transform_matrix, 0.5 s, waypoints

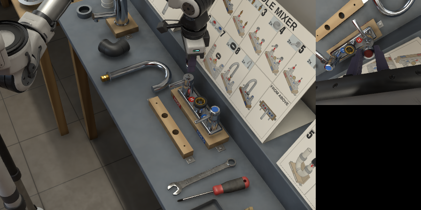R 716 -105 167, -1 1 -100, 33 94 0, 26. Base. Camera 214 -896 1108, 29 57 -77, 90 -45 0
matrix: -0.943 0.333 -0.007 0.716 0.333 0.943 0.005 -0.105 0.009 0.003 -1.000 0.167; gripper: 0.026
base: 0.000 0.000 0.000

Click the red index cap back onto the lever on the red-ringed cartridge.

matrix: -0.940 0.341 0.000 0.714 0.341 0.940 0.002 -0.105 0.001 0.002 -1.000 0.127; gripper: 0.000
